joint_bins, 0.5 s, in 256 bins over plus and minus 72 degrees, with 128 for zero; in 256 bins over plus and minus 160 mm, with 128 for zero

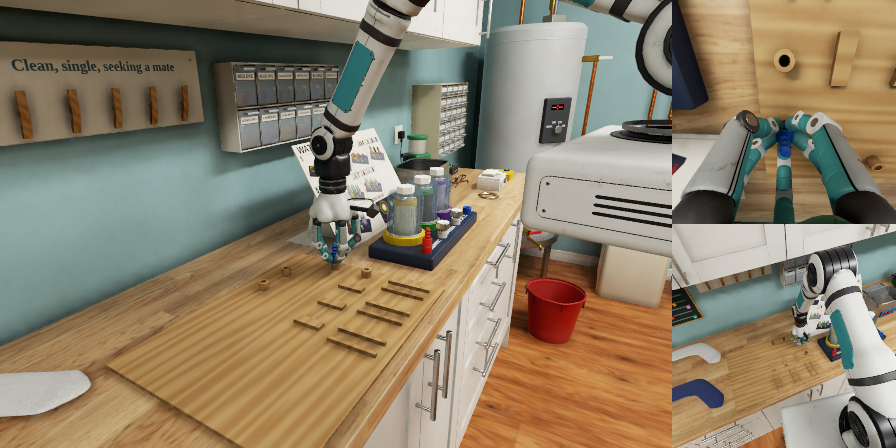R joints -4 54 94 0 31 -43, 616 36 44, 0 0 -100, 68 74 0, 15, tips 0 -15 145, 15 -5 146, 9 13 146, -9 13 146, -14 -5 146. Torso joints 889. Base. Camera 20 645 416, 66 -68 -33, -72 -69 -3

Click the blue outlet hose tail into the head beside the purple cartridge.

131 110 140 128 133 125 27 128 129 127 126 128 124 127 126 125 129 126 124 130 129 124 128 128 128 128
